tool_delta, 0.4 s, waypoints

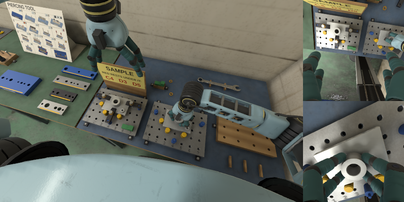R 134 567 216, 0 100 -1, 78 0 -63, 25, tips 20 -20 130, 19 22 130, -19 22 130, -19 -21 130. L -95 259 261, 0 100 0, 99 0 -15, 112, tips 19 66 131, 19 -66 131, -19 -66 131, -19 66 131. Base. Camera 634, 0 87 49, 100 0 0

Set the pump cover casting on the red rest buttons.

R501499481500500501499t500500500i500500500m500500500r500500500 L500500500 B500500500
